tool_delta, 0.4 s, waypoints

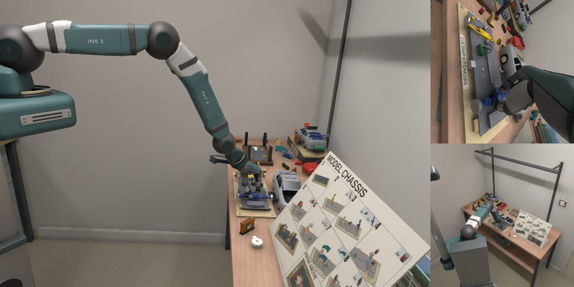R 153 495 922, 18 96 -22, 78 0 62, 10, tips 15 30 124, 18 64 126, 7 45 62. Base. Camera 539, 1 32 95, 100 -3 0

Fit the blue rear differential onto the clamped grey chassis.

R504497511501500499490t505537483i504463481m500500500 B500500500
